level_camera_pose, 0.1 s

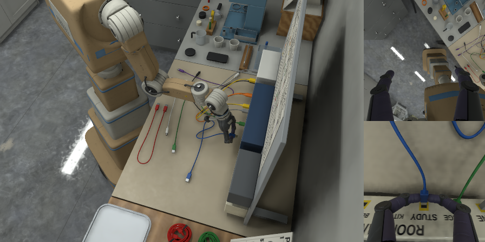R 185 1134 701, 35 93 -11, 30 -1 95, 9, tips 0 -14 129, 0 12 130. L -207 620 1438, 0 100 0, 57 0 -82, 126, tips 0 75 146, 0 -74 147. Base. Camera 1177, -2 82 57, 100 3 0
R546783425535593489530499595009t500500500i500500500 L448655609500600500557500418126t500500500i500500500 B500500500

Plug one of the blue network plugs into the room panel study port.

R547784425536593489530500595000t500514491i500476483 L448655610500600500557500418126
